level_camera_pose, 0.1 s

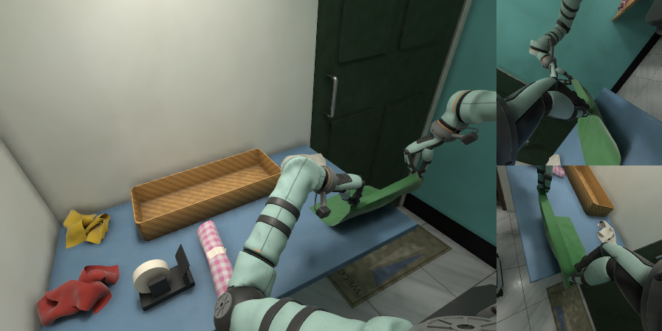R 433 461 589, 10 97 -21, -84 20 50, 0, tips 13 33 105, 18 41 105, 3 36 104. L 230 462 495, 32 93 19, -90 37 -24, 0, tips 12 -35 105, 19 -40 105, 5 -38 105. Base. Camera 1370, -5 56 83, 100 8 0
R608615397510597479416520550000t500500500i500500500m500500500 L557615374532593519410537476000t500500500i500500500m500500500 B500500500

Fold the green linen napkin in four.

R609616396511597478416521550000t502523490i498485492m501496498 L558616372533592518410537476000t502478490i497513494m499507496
